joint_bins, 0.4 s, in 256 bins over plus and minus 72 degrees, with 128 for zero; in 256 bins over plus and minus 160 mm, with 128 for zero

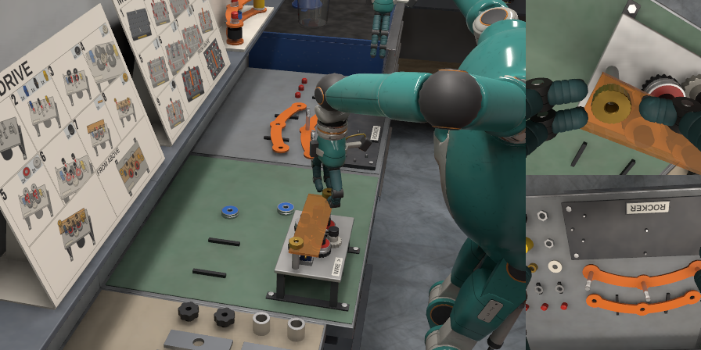R joints 80 91 -37 126 -64 105 150, 321 -295 253, 0 0 -100, -1 100 0, 126, tips 0 -75 146, 12 74 147, -12 74 147. L joints 127 90 -120 125 -75 70 165, 364 303 132, 0 0 -100, -41 91 0, 35, tips 0 27 130, 12 -25 131, -12 -26 131. Torso joints 476. Base. Camera 216 1522 919, 20 -83 -52, -97 -23 0

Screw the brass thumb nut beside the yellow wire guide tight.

128 128 128 128 128 128 128 255 128 128 128 128 128 128 128 128 128 128 128 128 128 129 128 127 58 128 124 126 128 130 127 128 132 127 128 128 128 128
